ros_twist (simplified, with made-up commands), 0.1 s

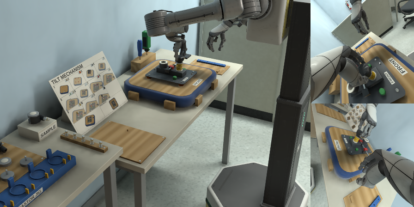R 404 -258 179, 0 1 -100, 76 65 1, 26, tips 15 29 134, 26 72 136, 7 72 135, -11 43 71. L 524 -22 189, 1 1 -100, 2 100 1, 39, tips 14 -23 134, 27 -77 135, 6 -77 135, -11 -46 60. Base. Camera -459 1999 1116, 43 -77 -48, -87 -49 0

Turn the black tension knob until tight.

right_twist: {linear: {x: -0.003, y: -0.004, z: 0.000}, angular: {x: 0.00, y: 0.00, z: 0.00}}
right_gripper: {position: 0.026}
right_thumb: {thumb_x: 0.000, thumb_y: 0.000, thumb_z: 0.000}
right_index: {index_x: 0.000, index_y: 0.000, index_z: 0.000}
right_middle: {middle_x: 0.000, middle_y: 0.000, middle_z: 0.000}
right_ring: {ring_x: 0.000, ring_y: 0.000, ring_z: 0.000}
left_twist: {linear: {x: -0.004, y: -0.015, z: 0.000}, angular: {x: -0.03, y: 0.02, z: -1.54}}
left_gripper: {position: 0.024}
left_thumb: {thumb_x: 0.000, thumb_y: 0.000, thumb_z: 0.000}
left_index: {index_x: 0.000, index_y: 0.000, index_z: 0.000}
left_middle: {middle_x: 0.000, middle_y: 0.000, middle_z: 0.000}
left_ring: {ring_x: 0.000, ring_y: 0.000, ring_z: 0.000}
cmd_vel: {linear: {x: 0.000, y: 0.000}, angular: {z: 0.00}}
